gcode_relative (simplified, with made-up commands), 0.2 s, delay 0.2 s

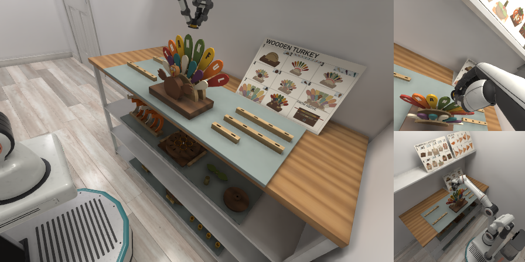R 700 33 1187, 8 -1 -100, 99 -11 8, 12, tips 22 61 174, 31 96 180, 6 93 179, -14 57 94, -30 56 85. Base. Camera 245 -550 1297, 54 54 -65, 78 -62 12

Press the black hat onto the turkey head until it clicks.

G91 G1 X-30.3 Y-10.3 Z-24.7 A0.0 B-0.1 C4.9 S0.0
